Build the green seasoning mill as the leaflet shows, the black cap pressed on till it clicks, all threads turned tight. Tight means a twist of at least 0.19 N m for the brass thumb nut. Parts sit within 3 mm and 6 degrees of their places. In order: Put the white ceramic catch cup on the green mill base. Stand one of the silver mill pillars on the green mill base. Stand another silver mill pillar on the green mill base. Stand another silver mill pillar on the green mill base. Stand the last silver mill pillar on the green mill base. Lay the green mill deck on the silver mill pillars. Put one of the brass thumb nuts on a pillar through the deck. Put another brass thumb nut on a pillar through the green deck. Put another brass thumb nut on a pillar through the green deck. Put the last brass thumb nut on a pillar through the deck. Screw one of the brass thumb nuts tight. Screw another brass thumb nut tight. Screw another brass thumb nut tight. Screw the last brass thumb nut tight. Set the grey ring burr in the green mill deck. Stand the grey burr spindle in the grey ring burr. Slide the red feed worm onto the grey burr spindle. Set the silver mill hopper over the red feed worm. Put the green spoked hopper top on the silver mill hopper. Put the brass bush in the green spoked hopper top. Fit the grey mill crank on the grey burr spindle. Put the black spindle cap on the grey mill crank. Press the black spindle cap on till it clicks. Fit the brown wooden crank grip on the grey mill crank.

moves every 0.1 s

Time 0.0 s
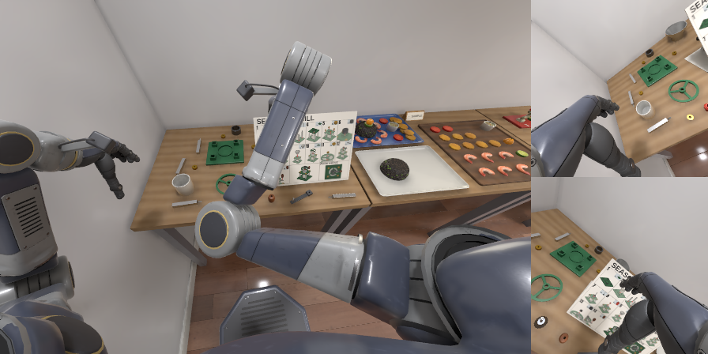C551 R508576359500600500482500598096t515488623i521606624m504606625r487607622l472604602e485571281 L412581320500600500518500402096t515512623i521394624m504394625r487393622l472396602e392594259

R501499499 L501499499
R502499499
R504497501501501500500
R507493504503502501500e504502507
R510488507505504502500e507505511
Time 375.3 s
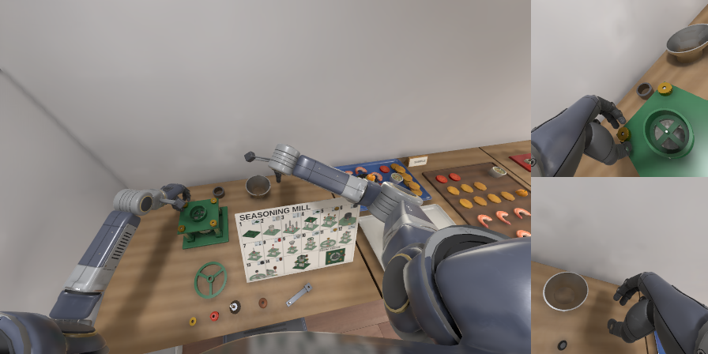C551 R514628358500600500519500598032t515523624i524570625m506570626r490540566l479539559e583593307 L419649337500600500492501400030t515476625i523430625m506431625r490460566l479461559e400610235

hold
L501499498
L501499498
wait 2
L501500499t500494500i500505500m500504501
L501501499
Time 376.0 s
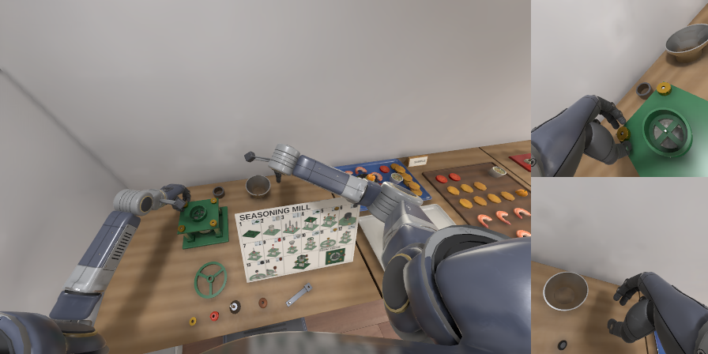C551 R514628358500600500519500598032t515523624i524570625m506570626r490540566l479539559e582593307 L419649337500600500491500400026t515474625i524433626m506433625r490460566l479461559e400610235

L500501499500501500500t500494500i500505500m500505500
Lt500498500i500506500m500506500
L500500500t500500499i500505500m500506500
L500500500500501500500m500501500
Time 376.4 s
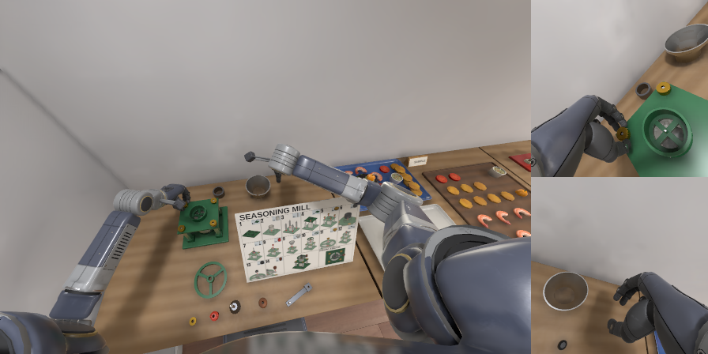C551 R514628358500600500519500598032t515523624i524570625m506570626r490540566l479539560e582593307 L419650337500600500490500400020t515473625i524438626m506437626r490460566l479461559e400610235

L500500499500508501500t500491498i500502499m500502498r500500499
L500500498500517501500t501484496i499503498m500504497r500500497l500500498
L500500498500530500500t501480495i499506498m500507497l501500497
L501500499500541500500t500483495i499508497r500500497
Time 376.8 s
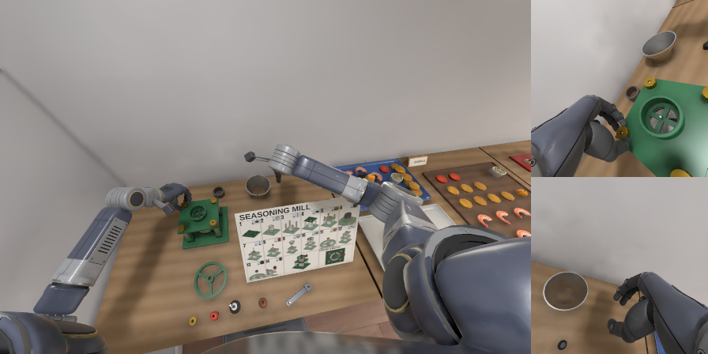C551 R514628358500600500519500598032t515523624i524570625m506570626r490540566l479539560e582593307 L418650337499600500458500409017t519469624i524437626m506437625r490460564l479461557e395605237

L501500500500546500500m500507497r500500497l501499497
L502500499499547500500t495486495
L502500498499548500500t491486496r500500497l500500498
L502499498500548500500t489487496r500499497l500500498
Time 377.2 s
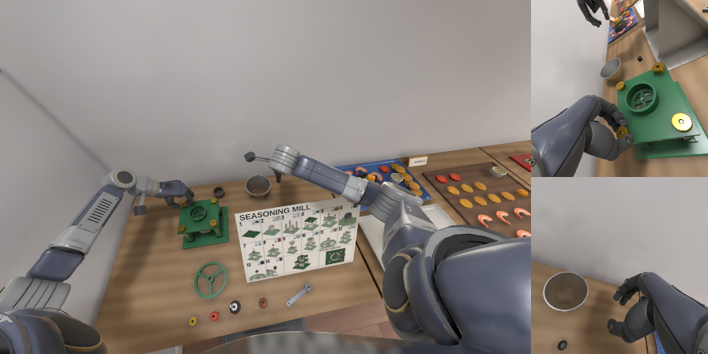C551 R514628358500600500519500598032t515523624i524570625m506570626r490540566l479539559e582593307 L419650337499600499409499458014t524467624i524439625m506438625r490460560l479460555e390596250

L501499499500548499500t487487496l500500498e505478548
L500499500500547499500t486488496i499505499r500499497l500499498
L500499502501547500500
L500499503501544500500i500501500m500508497r500499498l500499498
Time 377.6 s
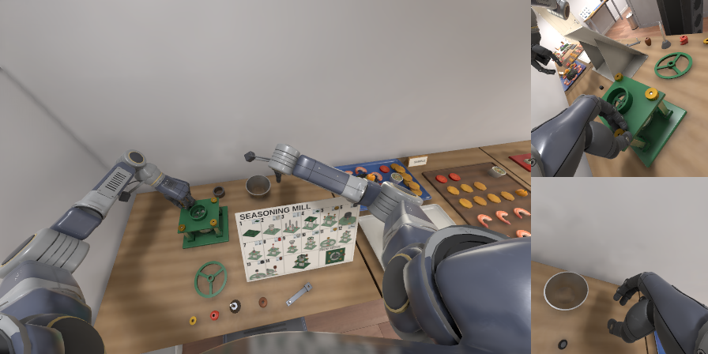C551 R514628358500600500519500598032t515523624i524570625m506570626r490540566l479539560e583593308 L419650337500600500404500527006t524462623i523444624m506437625r490459557l478459552e394587271

L501498504501527500500t493490496i499503499
L502498504501510501500t493492497r500499499l500499499
Lr500499499
hold
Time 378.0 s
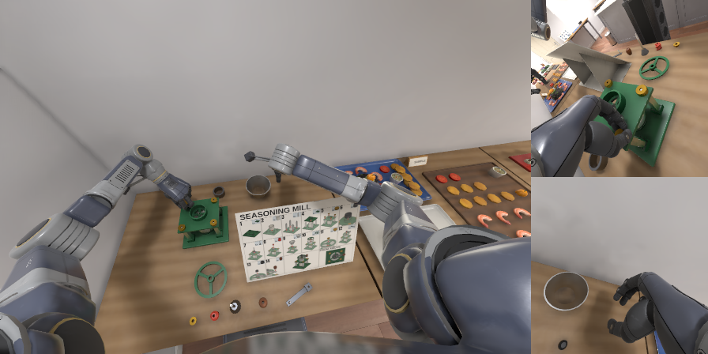C551 R514628358500600500519500598032t515523624i524570625m506570626r490540566l479539559e583593308 L419650336500600500409500542004t525459622i523444624m506438625r490458556l478458551e397584278

Lt494494498
Lt493499499i500499500m500504498r500500502l500501501
Lt491509502i501492501m500498500r500502506l501501503
Lt490515503i501488502m500493501l501503506
Lt489517503i501489502m500493501r500502505l501502507
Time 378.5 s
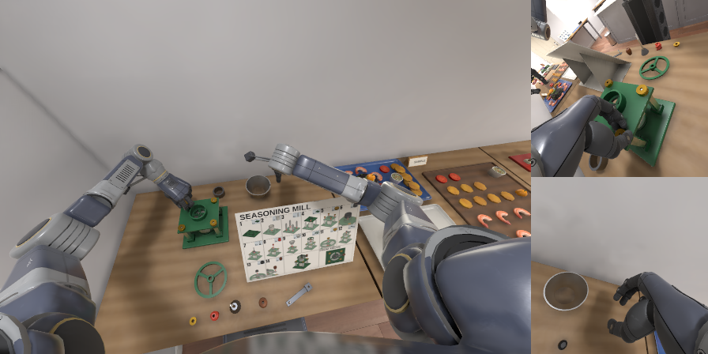C551 R514628358500600500519500598032t515523624i524570625m506570626r490540566l479539559e583593307 L419650337500600500409500542014t525465623i523437625m506435625r490459561l479460554e397584278

L502498501500499500500t488514501r500502503
L502499499500498501500t493507500i500498500r500501503
L501500498500492501500t498501500l500500501e496500494
L500500497500484500500t501498500l500500501
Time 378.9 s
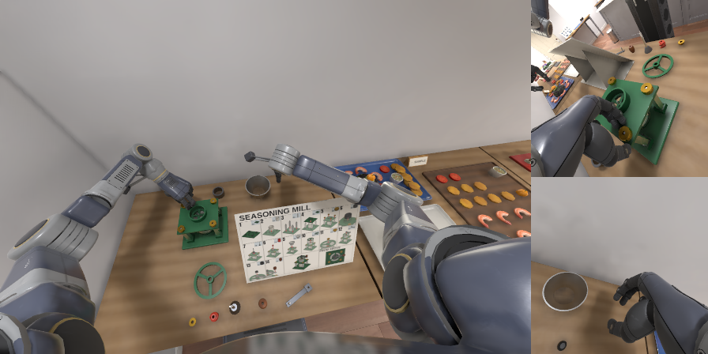C552 R514628358500600500519500598032t515523624i524570625m506570626r490540566l479539559e582593306 L419649337500600500408499540033t513479625i524431626m506430626r490461564l479461559e396584276

L499499497500475500500r500499501
L500499498500470500500
L500499499500468500500r500499501e489513469
L501500499500469500500
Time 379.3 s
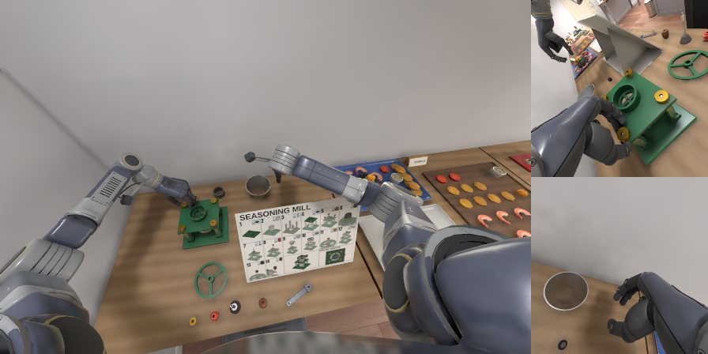C551 R514628358500600500519500598032t515523624i524570625m506570626r490540566l479539560e583593307 L419650337500600500400500502031t515476625i524431625m506430626r490460565l479461560e391590264

L501499499500481500500
hold
L501499500501499500500
hold
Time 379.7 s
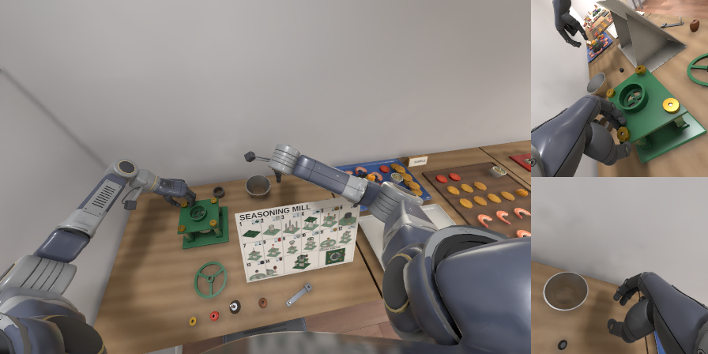C551 R514628358500600500519500598032t515523624i524570625m506570626r490540566l479539559e583593307 L419649337500600500402500479031t515476625i524431625m506430626r490460566l479461560e390592259

hold
Lt500495500i500505500m500505500
Lt500494500m500506500
Li500506500m500506500
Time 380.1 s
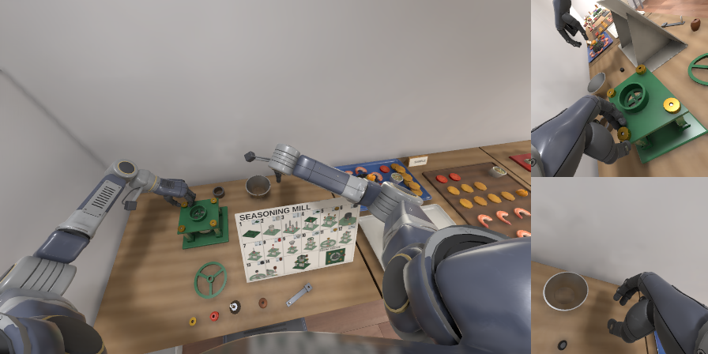C551 R514628358500600500519500598032t515523624i524570625m506570626r490540566l479539560e583593307 L419649337500600500402500478024t515473625i524434626m506434626r490460566l479461560e390592259

Lt501500500i500506500m500506500
Li500506500m500506500
Lt500498499i500501499m500501499
Lt501483496i499506498m500506497r500500499l500500499
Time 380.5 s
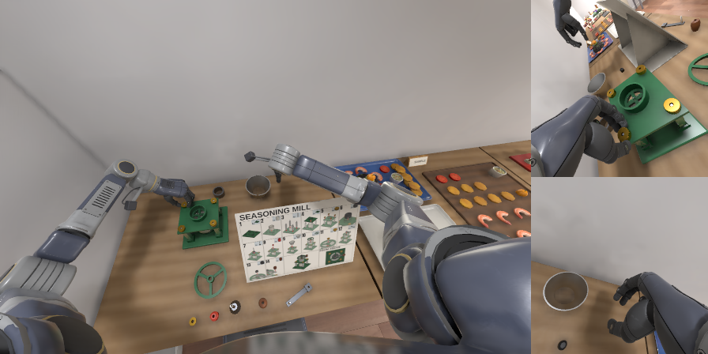C552 R514628358500600500519500598032t515523624i524570625m506570626r490540566l479539560e583593307 L419649337500600500402500479020t515474625i524439626m506439626r490460566l479461560e390592259

Lt503469489i498512495m500511494r500500497l501500497
Lt505461483i497518493m499517492
L501500498t505463483m499517491r500500497
L501500498500502500500i496519492m499518491r500500497l501500497
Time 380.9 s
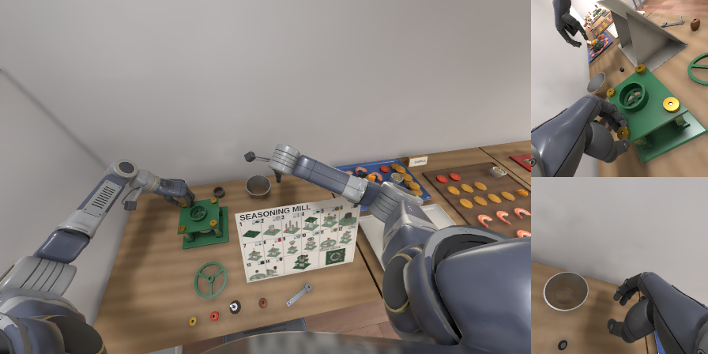C552 R514628358500600500519500598032t515523624i524570625m506570626r490540566l479539559e583593307 L419650337500600501402500479016t514469624i525439625m505439625r490460563l479461557e390592258

L501500498499509500500
L501500498499516500500r500500497
L501500498500523500500r500500497l500500498e506487527
L501500498500528500500
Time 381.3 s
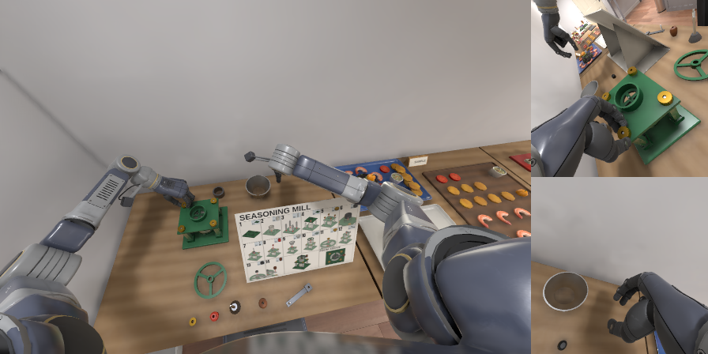C552 R514628358500600500519500598032t515523624i524570625m506570626r490540566l479539560e583593307 L419650337500600500400500500015t518470624i524438625m505440625r491460560l480461554e392589265

L501500497500531500500
L501500496500529500500t498464483i496521491m500515492r499499498l500499498
L500500496499518501500
L500500496499507501500t494464484i496521492m500513493
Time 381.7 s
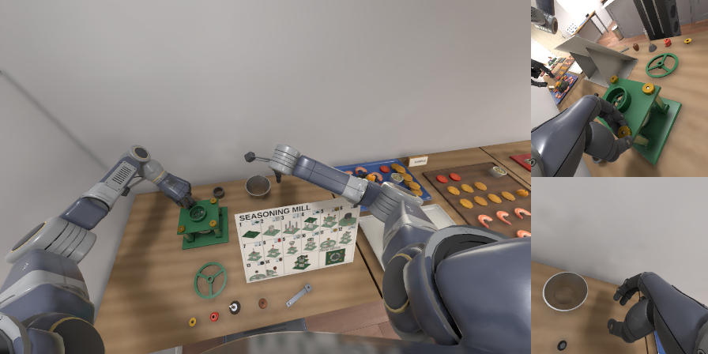C552 R514628358500600500519500598032t515523624i524570625m506570626r490540566l479539559e582593306 L419650337500600500407500536014t523469624i524438625m505442624r490459557l479460552e396585275

hold
Lt492464483r500498499l500499499
Lt494473489i498516494m500510495r500499499l500499500
Lt497491497i500506498m501504498r499500500
Lt501501500i500499500m500499500r500501501l500501501
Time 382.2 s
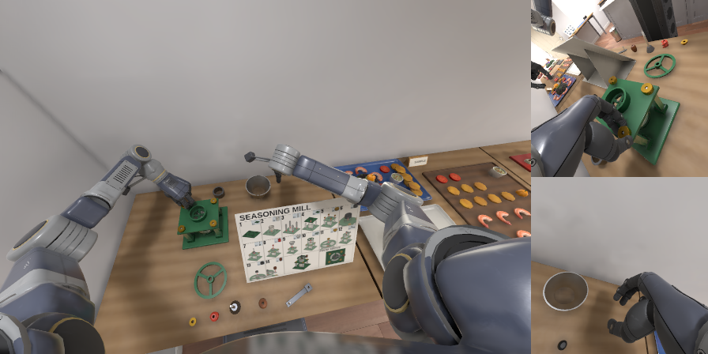C552 R514628358500600500519500598032t515523624i524570625m506570626r490540566l479539559e583593306 L419650337500600500407500537015t522469624i524437626m504442625r490458556l478459551e396585276

Lt500502500i500498500m500498500
Lt500503500i500497500m500496500
L500498497t500504500i500496500m500496500
L500496498t496507500i500493500m501490500r500500502l501501503
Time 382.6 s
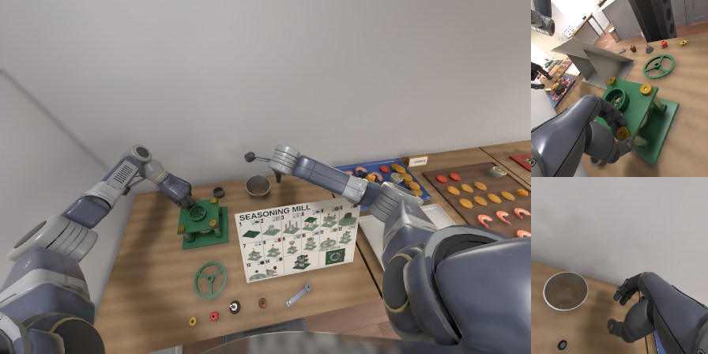C552 R514628358500600500519500598032t515523624i524570625m506570626r490540566l479539559e582593307 L419650337500600500407500537021t522472624i524435626m504438625r490459557l478460552e396585276

L501491499500499500500t495505500m502490500r500499504
L503486498500497500500t494503500m501493500r500500505
L509485494500493500500t496500500m501498500l500499504e490497489
L515486489500488500500l500500503e488503481
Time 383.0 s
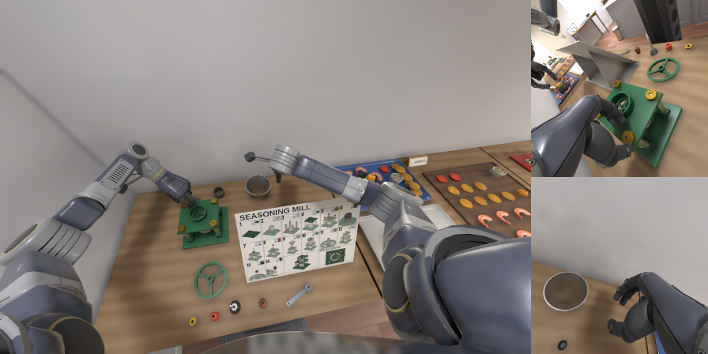C552 R514628358500600500519500598032t515523624i524570625m506570626r490540566l479539560e583593307 L420645336500600500405500532034t516478624i524429626m506429625r490459562l479461556e393584273

L523490484500482500500r500500502l500500503e488512471
L530495480500476500500t499500500r500500502
L534498478500473500500r500500502l500500502
L536499478500472500500r500500502
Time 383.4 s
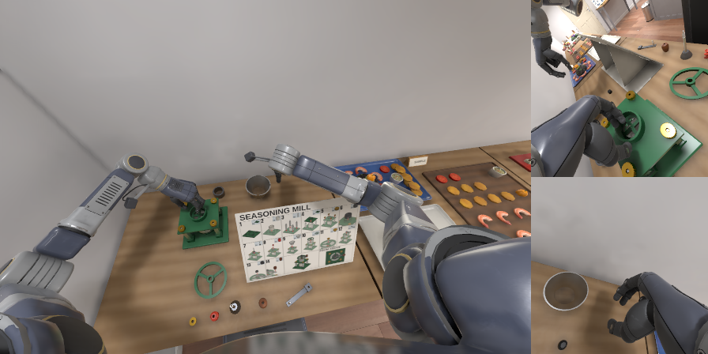C551 R514628358500600500519500598032t515523624i524570625m506570626r490540566l479539560e583593307 L432642328500600500400500499034t515477624i524429626m506429625r490459564l478461559e389591258

L536499478500472500500
L535499478500473500500e504518466
L531499481500476500500e505514472
L524500485500480499500e507513479
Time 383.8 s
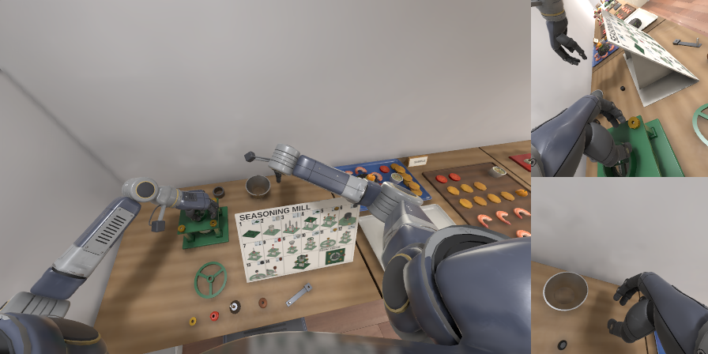C551 R514628358500600500519500598032t515523624i524570625m506570626r490540566l479539559e582593307 L447643320499600500408499461034t515477624i524429626m506429625r490459566l478461560e391600243

L515500490500486499500e506510486
L508500494500491500500e504506493
L504500497e502502498
Le500500501
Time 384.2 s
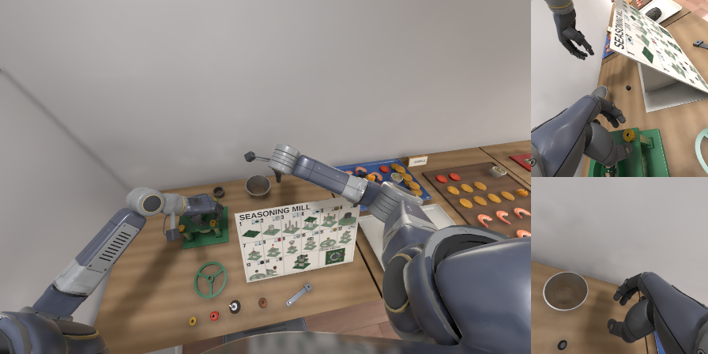C551 R514628358500600500519500598032t515523624i524570625m506570626r490540566l479539559e582593307 L451643318500600500415500447034t515477624i524429626m506429625r490459566l478461560e393603238

hold
hold
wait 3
L500499500
hold
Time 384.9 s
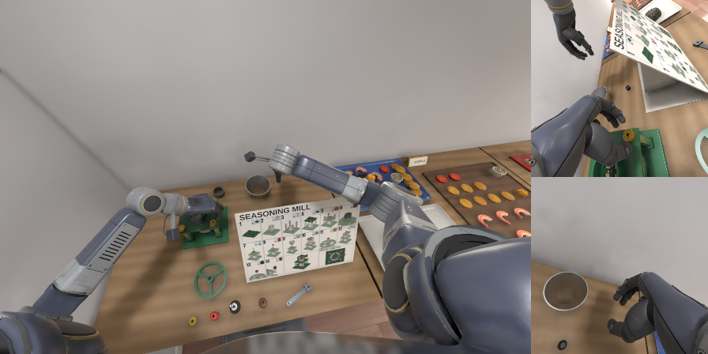C551 R514628358500600500519500598032t515523624i524570625m506570626r490540566l479539559e582593307 L451642318500600500415500447034t515477624i524429626m506429625r490459566l478461560e393602239

L500500499
hold
hold
L501502499
L501506499
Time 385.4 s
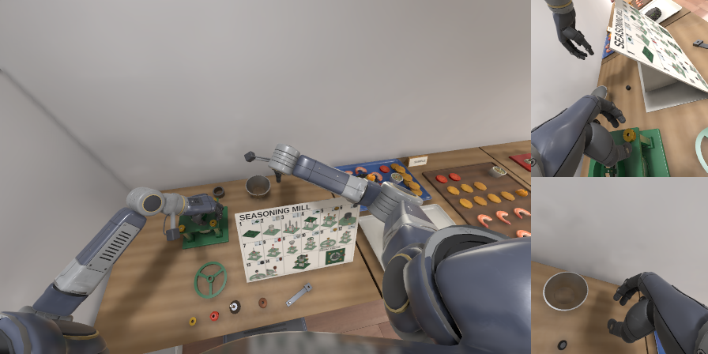C551 R514628358500600500519500598032t515523624i524570625m506570626r490540566l479539560e582593307 L451643318500600500415500447034t515477624i524429626m506429625r490459566l478461560e393603239

L501510499501500500500
L501513499
L501510499
L500506499
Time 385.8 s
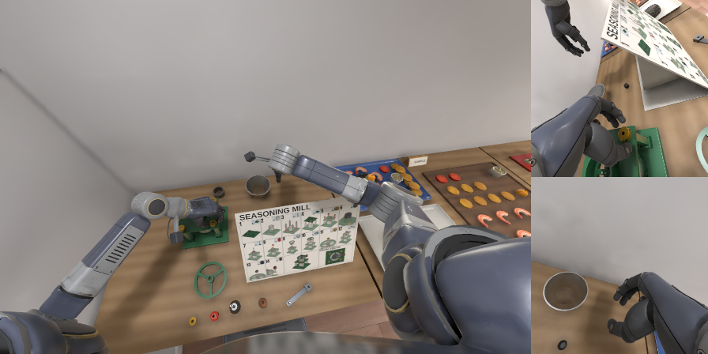C551 R514628358500600500519500598032t515523624i524570625m506570626r490540566l479539560e582593307 L452648318500600500415500447034t515477624i524429626m506429625r490459566l478461560e395604237

L500503499
hold
hold
hold
Lt500496500i500506499m500504500
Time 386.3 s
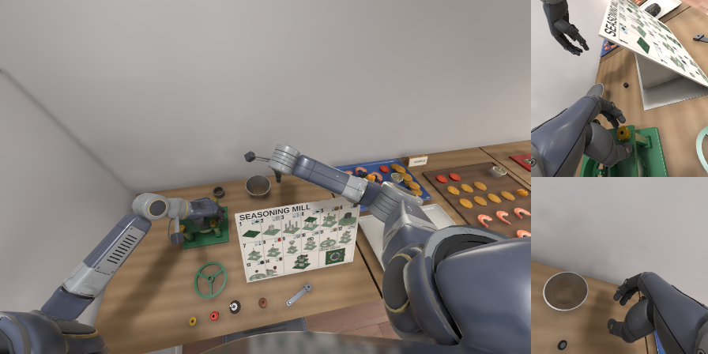C551 R514628358500600500519500598032t515523624i524570625m506570626r490540566l479539560e582593307 L451649318500600500415500447034t515477624i524429626m506429625r490459566l478461560e395605237

hold
Lt500496500i500506500m500504501
Lt500496500i500504500m500504500
L501499500499501500500i500504500m500504500
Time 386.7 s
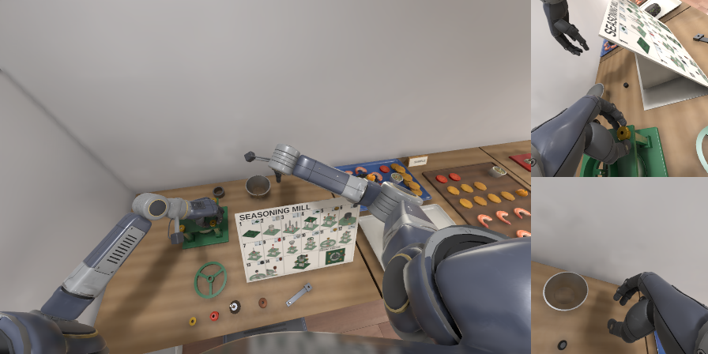C551 R514628358500600500519500598032t515523624i524570625m506570626r490540566l479539560e582593307 L452649318500600500415500447022t515472624i524436625m506434625r490459566l478461560e395605237

L501499500499502500500t500496500i500505500m500505500
L501500499500508500500t500501500i500499500m500504500
L500500499501517500500i500499500m500505500
L500500499500530500500t500496499i500503499m500501499
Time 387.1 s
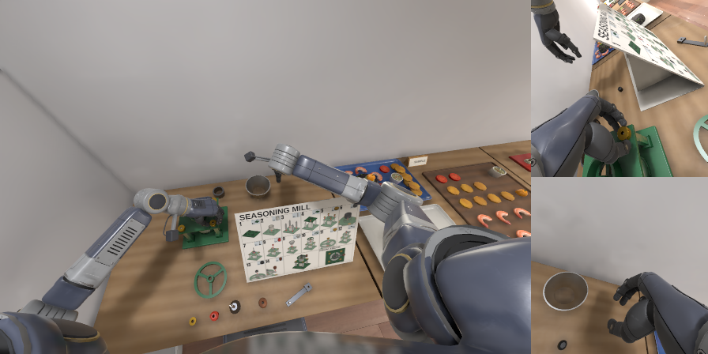C551 R514628358500600500519500598032t515523624i524570625m506570626r490540566l479539560e582593307 L451649318500600500406500465021t515473624i524436625m506438626r490459566l478461560e394603241

L500500498500541500500t500490498i499506499m500503498r500500498l501500498
L500500498500545500500t500489498i499507499m500503498r500500497
L501499498500546500500t501489497i499507498m500505498l501499497e504479549
L501499498500547500500r500500497
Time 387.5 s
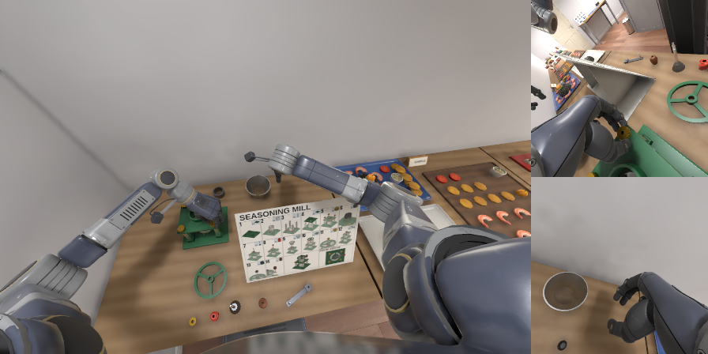C552 R514628358500600500519500598032t515523624i524570625m506570626r490540566l479539560e582593307 L452649318500600500405500532018t515471624i524437626m506438625r490459563l479460557e393595259

L500499498500547500500t501489497r500500497l501500497
L500499498500546500500l500500498e518481544
L500499499500546500500t501488497r500500497l500500498
L500499499500546500500l500500498
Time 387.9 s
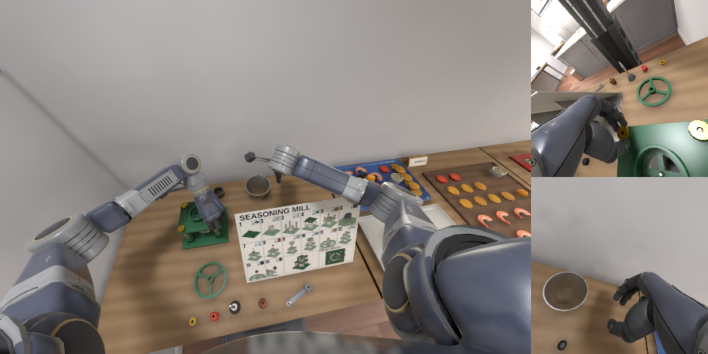C552 R514628358500600500519500598032t515523624i524570625m506570626r490540566l479539560e582593307 L452649317500600500448500586018t515471624i524437625m506438625r490459560l479460554e400587278

L500499499500546500500i498507498r500499497l500499498e522483531
L500499499500546500500l500499498e521476531
L500499499500543500500t501487497m500505498l500499498e518474526
L499499499500527500500i499508498r499499498
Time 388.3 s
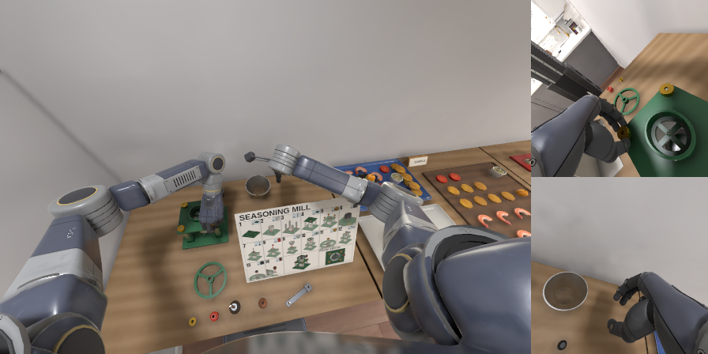C552 R514628358500600500519500598032t515523624i524570625m506570626r490540566l479539559e582593307 L452649317500600500511500599018t515470624i523437626m506438625r490459557l478459552e408578291

Lm500506498l500499499
Lt501487496i499509497r499499499l500499499
hold
Lt501490497i499507498m500505498
Lt500496499i500502499m500501499
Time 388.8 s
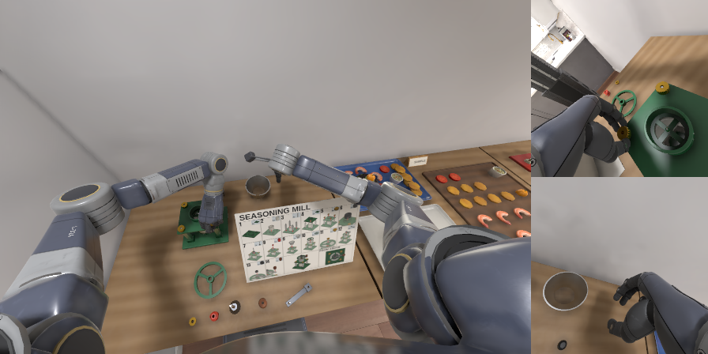C552 R514628358500600500519500598032t515523624i524570625m506570626r490540566l479539560e582593307 L451649317500600500513500599018t515471624i524437626m506438625r490458556l478458551e409577292

Lt500501500i500499500m500499500
Lt500502500i500497500m500498500
L499498499501499499500t500503500i500497500m500497500
L499498498501492499500t500504500i500496500m500496500
L500499498500482500500i500495500m500494500r500501504l500500503
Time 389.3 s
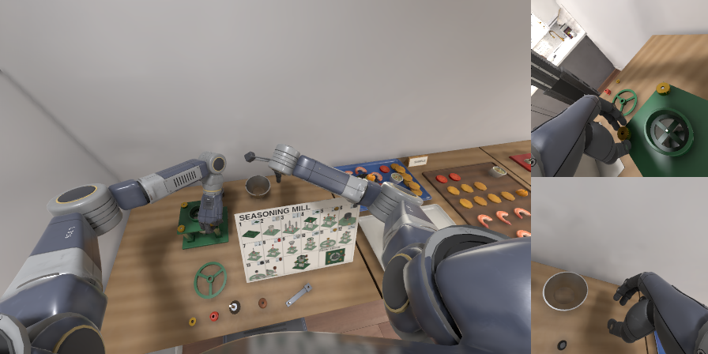C552 R514628358500600500519500598032t515523624i524570625m506570626r490540566l479539560e582593307 L451648317500600500508499600025t515474624i524434626m506435625r490458556l478458551e408578291

L501500499500469500500m500496500l501502505e488508488
L500501499500458500500i499498500r500502507l501503505
L500500498500452499500l501502504e476514472
L500499498500451499500i500501500r500500504l500500503
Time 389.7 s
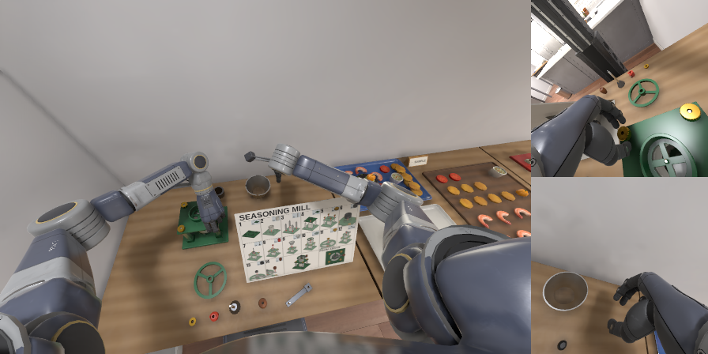C552 R514628358500600500519500598032t515523624i524570625m506570626r490540566l479539560e582593307 L451649317500600500452500588031t515476624i524430626m506431625r490460563l479461556e400582282

L500499499500451500500r500500502l500500502
L500500499500451500500r500500502l500500502e479516459
L500500499500452500500r500500502
L501499498500452500500
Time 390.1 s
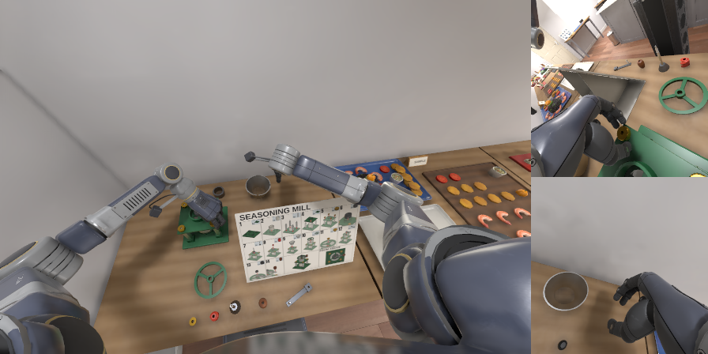C551 R514628358500600500519500598032t515523624i524570625m506570626r490540566l479539560e583593307 L451649318500600500405500532030t515476624i524431626m506431625r490460565l478461559e391590263

L501499499500451500500e490515453
L500499499500451500500
L500500499500451500500
L501500499500451500500
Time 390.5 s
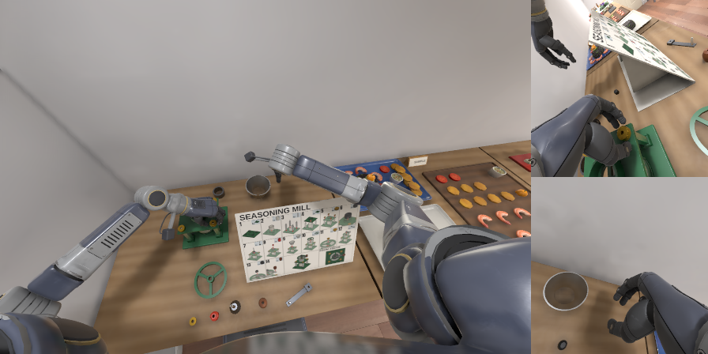C551 R514628358500600500519500598032t515523624i524570625m506570626r490540566l479539560e583593307 L451649318500600500409500459030t515476624i524431626m506431625r490459566l478461559e389596243

L501500499500452500500
L501499499500452500500
L501499499500451500500
L500500500500450500500
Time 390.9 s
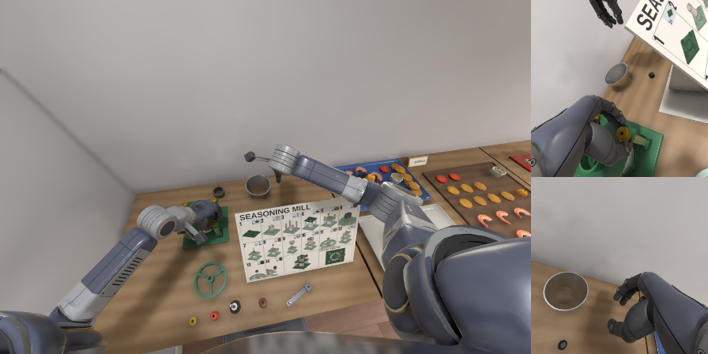C551 R514628358500600500519500598032t515523624i524570625m506570626r490540566l479539560e583593307 L452649318501600500459500409030t515476624i524431626m506431625r490459566l478461559e399609229

L500500500500450500500
L500500499499454501500
L499500499499471501500
hold
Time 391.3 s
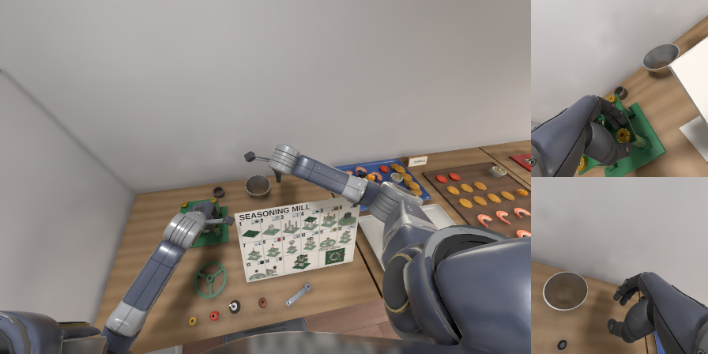C551 R514628358500600500519500598032t515523624i524570625m506570626r490540566l479539560e582593307 L452648318502600501517501402030t515476624i524431626m506431625r490459566l478461559e419621226

hold
hold
hold
hold
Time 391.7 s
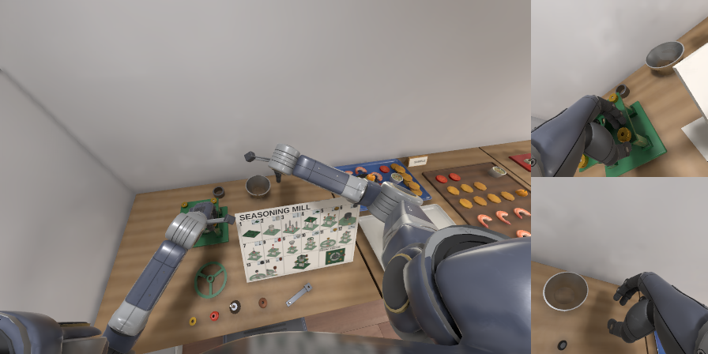C551 R514628358500600500519500598032t515523624i524570625m506570626r490540566l479539559e582593307 L451648318501600500521500402030t515476624i524431626m506431625r490459566l478461559e420621226

hold
L500501498
hold
hold
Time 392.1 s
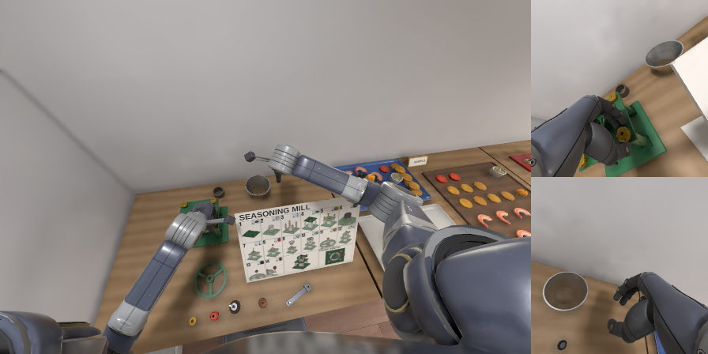C551 R514628358500600500519500598032t515523624i524570625m506570626r490540566l479539560e582593307 L451649318501600500521500402030t515476624i524431626m506431625r490459566l478461559e419621226

hold
Lt500495500i500506500m500505500
hold
Lt500495500i500506500m500505500
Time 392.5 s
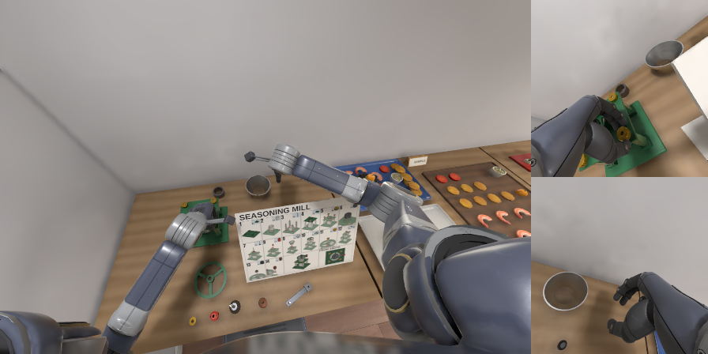C551 R514628358500600500519500598032t515523624i524570625m506570626r490540566l479539560e582593307 L451649318501600500521500402022t515473624i524436626m506435625r490459566l478461559e419621226

L501500499500500501500t500496500i500506500m500505500
Lt500501500i500506500m500505500
L500500499500502500500t500499500i499502500m500501500
L500500498500508500500t501493498i499503498m500502498r500500499
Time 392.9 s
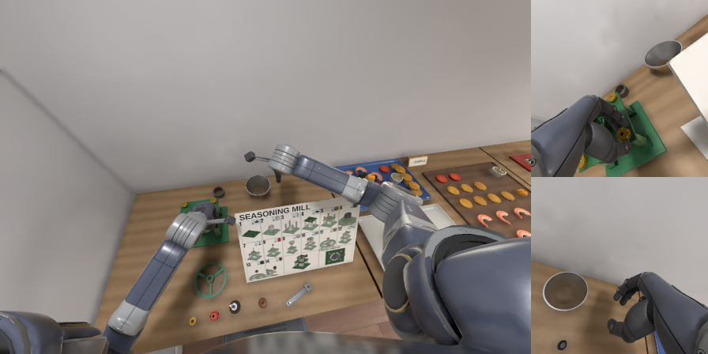C551 R514628358500600500519500598032t515523624i524570625m506570626r490540566l479539559e582593307 L451649318500600500520500402020t515473625i524439626m506438626r490459566l478461559e419621226

L500500498500517500500t501485496i499505497m500504497r500500497l501500497
L500500498500531500500t502482495i499508497m499506497e466482501
L500500499500543500500r500500497
L500500499500548499500t501485496r500500497l501499498
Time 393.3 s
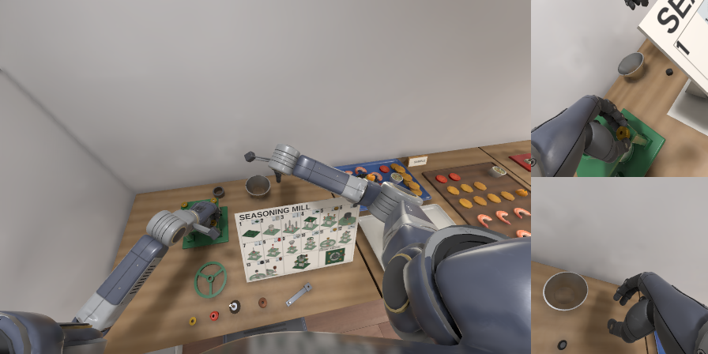C551 R514628358500600500519500598032t515523624i524570625m506570626r490540566l479539559e582593307 L452649318499600500467499406017t516470624i524438625m506437625r490460563l479461556e405613227

L500500499500549499500m500507498l501499498e450456527
L500500499500549500500r500500497l500499498
L500499499500549500500e476467537
L500499500500549499500t500486496r500499497l500500498
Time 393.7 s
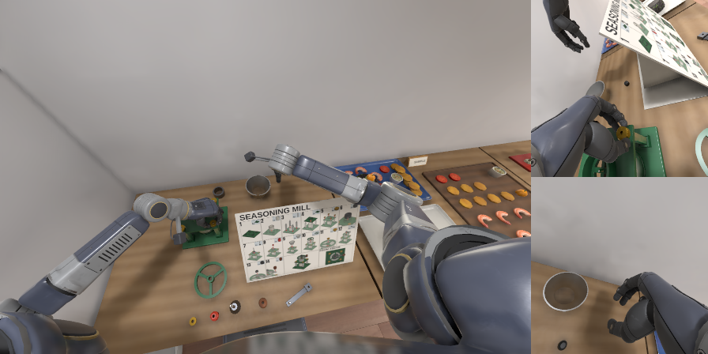C551 R514628358500600500519500598032t515523624i524570625m506570626r490540566l479539560e583593307 L452649318499600500417499444017t516470624i524438625m506437625r490460560l479459554e388596240

L501499499500549499500
L501499499500549499500i498509497r500499497l500499498
L501499499500550500500
L501499499500550500500e514484551
